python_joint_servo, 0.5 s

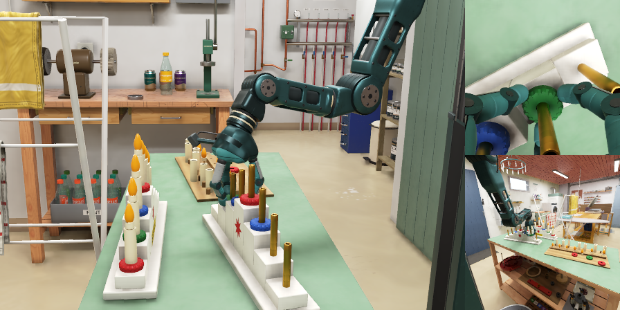R joints -32 18 85 11 -66 153, 474 252 94, 6 -9 -99, -56 -83 4, 39, tips 0 -26 153, 23 13 152, -27 16 152. Torso joints 801. Base. Camera 343 1350 479, 11 -96 -25, -99 -12 1
arm.servo_j([-0.561, 0.312, 1.483, 0.195, -1.155, 2.670])
arm.gripper.move(0.039)
arm.move_thumb(0.000, -0.026, 0.153)
arm.move_index(0.023, 0.013, 0.152)
arm.move_middle(-0.027, 0.016, 0.152)
torso.move(0.801)
base.move(0.000, 0.000, 0.000)

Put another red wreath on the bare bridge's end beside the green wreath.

arm.servo_j([-0.510, 0.367, 1.818, 0.173, -1.532, 2.751])
arm.gripper.move(0.058)
arm.move_thumb(0.000, -0.037, 0.153)
arm.move_index(0.032, 0.019, 0.152)
arm.move_middle(-0.033, 0.019, 0.152)
